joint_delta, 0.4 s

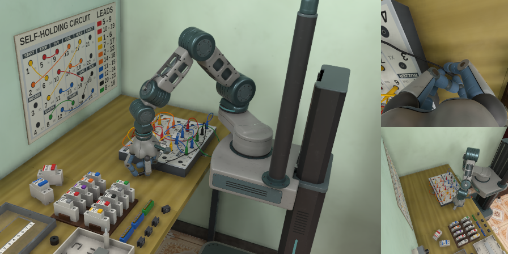R joints 47 -100 37 108 7 42 14, 407 135 -17, -1 -15 -99, 82 56 -9, 0, tips 0 28 121, 10 0 157, 0 42 158, -10 0 157. Torso joints 597. Base. Camera -162 1314 870, 29 -83 -47, -93 -36 6

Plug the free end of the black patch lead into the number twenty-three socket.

R501500488504500510503500t500500500i487500492m500495498r514500493 B500500500
